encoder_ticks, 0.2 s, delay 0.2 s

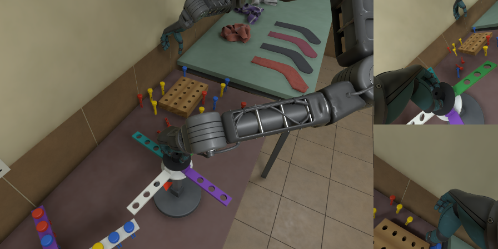R joints -30 12 -28 135 -41 -97 78, 282 -210 248, 0 0 -100, 57 -82 0, 60, tips 15 9 124, 21 84 125, 4 84 125, -12 85 122. L joints 23 52 -33 85 89 -65 -65, 508 324 250, 0 0 -100, -33 94 0, 26, tips 16 -26 124, 24 -68 125, 6 -66 125, -10 -42 56. Torso joints 571. Base. Camera 661 676 797, -31 -60 -74, -90 45 2
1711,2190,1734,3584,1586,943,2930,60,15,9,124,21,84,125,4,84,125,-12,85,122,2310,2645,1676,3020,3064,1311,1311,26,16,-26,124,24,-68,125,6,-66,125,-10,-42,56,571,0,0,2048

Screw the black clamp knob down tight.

1711,2189,1734,3584,1586,943,2930,60,15,9,124,21,84,125,4,85,125,-13,85,122,2507,2520,1564,2789,3071,971,822,11,16,-43,119,23,-59,123,6,-58,122,-10,-42,56,571,0,0,2048
